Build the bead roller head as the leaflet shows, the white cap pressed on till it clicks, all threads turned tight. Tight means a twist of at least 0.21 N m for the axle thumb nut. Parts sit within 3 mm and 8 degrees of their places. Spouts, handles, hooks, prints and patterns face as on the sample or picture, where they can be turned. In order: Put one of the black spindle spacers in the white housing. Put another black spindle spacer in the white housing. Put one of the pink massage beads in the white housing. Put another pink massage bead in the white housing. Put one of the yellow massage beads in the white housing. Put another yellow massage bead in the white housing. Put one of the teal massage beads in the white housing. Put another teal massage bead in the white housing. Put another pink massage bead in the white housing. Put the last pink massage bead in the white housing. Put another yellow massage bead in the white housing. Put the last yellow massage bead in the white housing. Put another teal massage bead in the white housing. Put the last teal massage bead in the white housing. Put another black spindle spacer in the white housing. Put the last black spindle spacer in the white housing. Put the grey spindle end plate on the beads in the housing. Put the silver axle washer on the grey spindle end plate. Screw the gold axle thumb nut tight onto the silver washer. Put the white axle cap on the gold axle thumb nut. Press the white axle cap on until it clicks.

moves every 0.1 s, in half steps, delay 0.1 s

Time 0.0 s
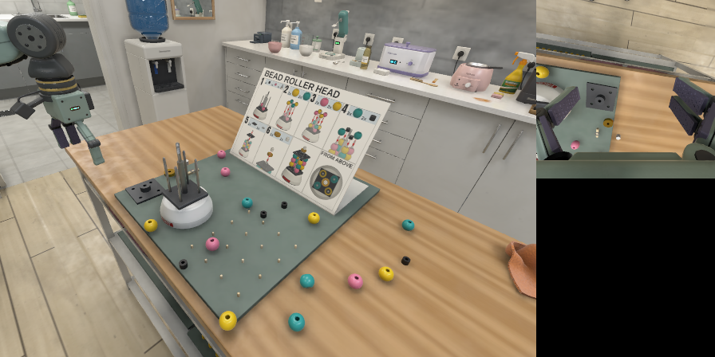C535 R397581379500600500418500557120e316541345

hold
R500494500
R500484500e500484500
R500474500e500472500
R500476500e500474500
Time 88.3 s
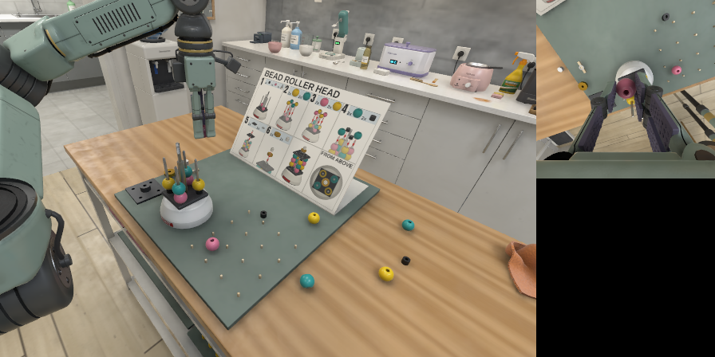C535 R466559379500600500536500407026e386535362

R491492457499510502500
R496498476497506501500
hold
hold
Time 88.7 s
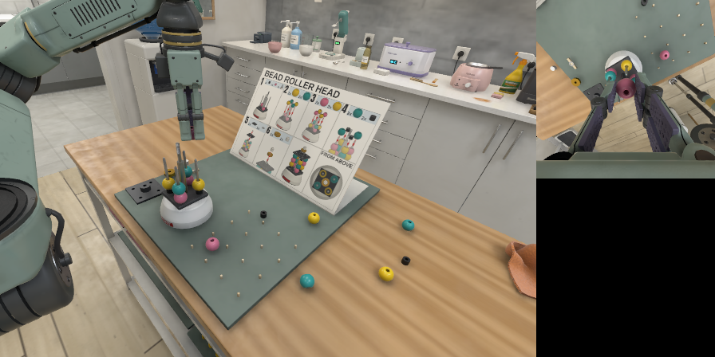C535 R464555369499600500526500404026e384533360

hold
R500518500
R500536500e486508496
R499548502e479500485
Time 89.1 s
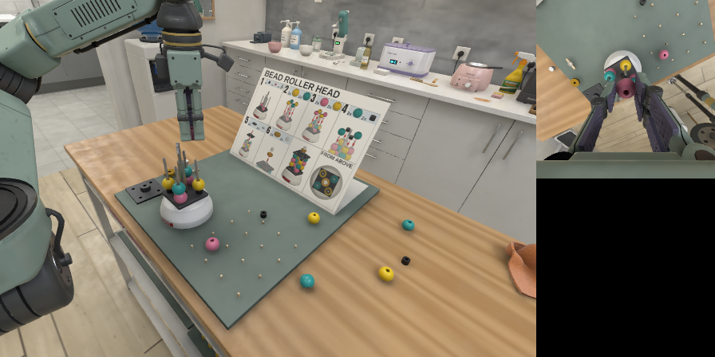C535 R464557369499600499526500404026e383534361

R499550502e481504489
R500540500501500498500
R500530500
R500528500
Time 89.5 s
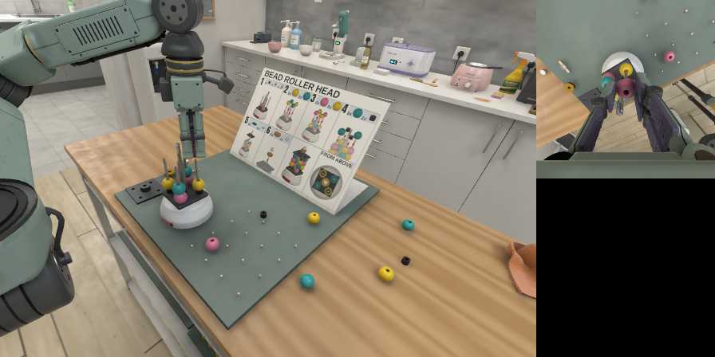C535 R464567369499600500526500404026e380536359

R500532500
R500542500
R500548500
R500544500
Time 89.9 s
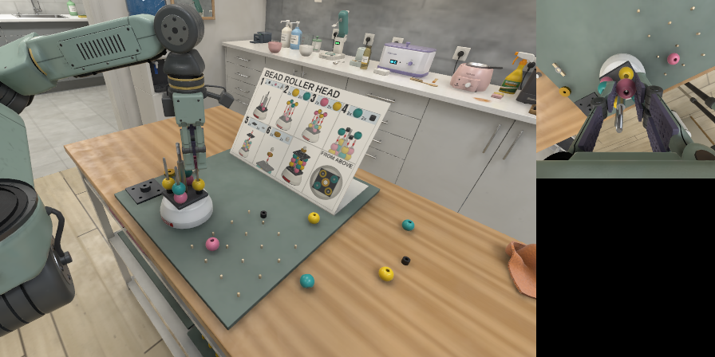C535 R464574369500600500526500404026e378539360

R500536500
R500522500
hold
hold
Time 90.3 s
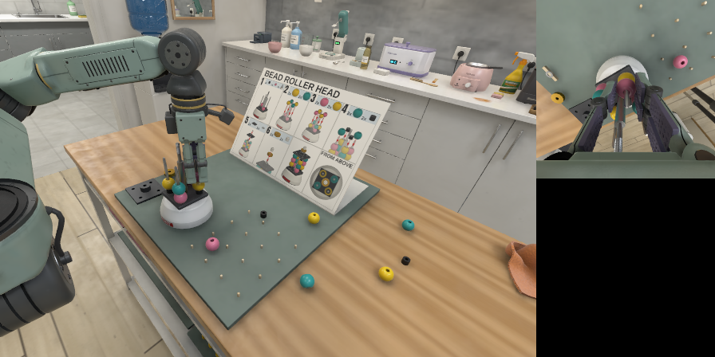C535 R464582369500600500526500404026e377543361

hold
R500500500500500500510
R500500500500500500509
hold
hold
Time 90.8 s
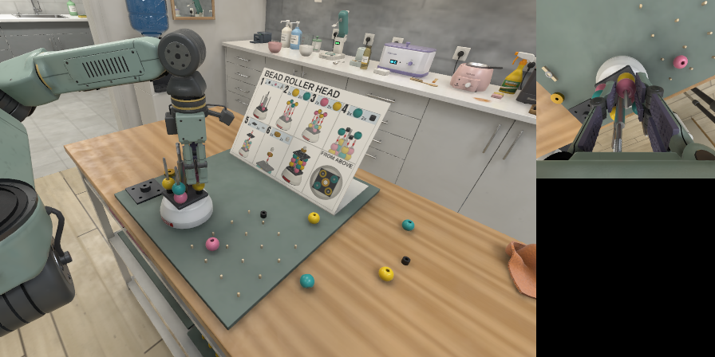C535 R464582369500600500526500404030e377543361

R500496500
R500480500
R500458500
R500430500
